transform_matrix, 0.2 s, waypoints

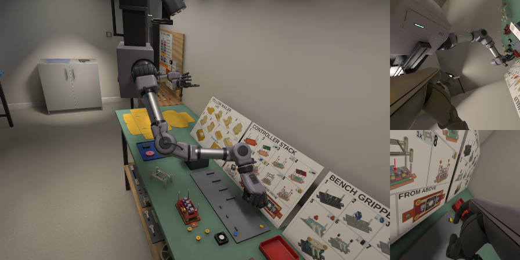R 439 -696 62, -13 -16 -98, 42 -90 9, 11, tips 16 28 108, 23 65 108, 5 44 73, -11 40 65, -27 37 59. L 359 107 345, 74 -64 18, 65 65 -39, 96, tips 15 12 123, 26 -105 124, 5 -106 125, -16 -106 122, -40 -102 103. Base. Camera 7 -1305 727, 24 87 -44, 97 -23 7
right matrix: 0.900 0.417 -0.127 0.439 0.397 -0.904 -0.157 -0.696 -0.180 0.091 -0.979 0.062; gripper: 0.011; thumb: 0.016 0.028 0.108; index: 0.023 0.065 0.108; middle: 0.005 0.044 0.073; ring: -0.011 0.040 0.065; little: -0.027 0.037 0.059
left matrix: -0.132 0.655 0.744 0.359 -0.410 0.648 -0.642 0.107 -0.903 -0.389 0.183 0.345; gripper: 0.096; thumb: 0.015 0.012 0.123; index: 0.026 -0.105 0.124; middle: 0.005 -0.106 0.125; ring: -0.016 -0.106 0.122; little: -0.040 -0.102 0.103
base: 0.000 0.000 0.000

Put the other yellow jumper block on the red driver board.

right matrix: 0.859 0.478 -0.183 0.442 0.435 -0.870 -0.232 -0.737 -0.270 0.119 -0.955 0.046; gripper: 0.012; thumb: 0.016 0.028 0.109; index: 0.023 0.064 0.110; middle: 0.005 0.044 0.075; ring: -0.011 0.040 0.066; little: -0.027 0.037 0.060
left matrix: -0.132 0.655 0.744 0.358 -0.409 0.647 -0.643 0.107 -0.903 -0.389 0.183 0.345
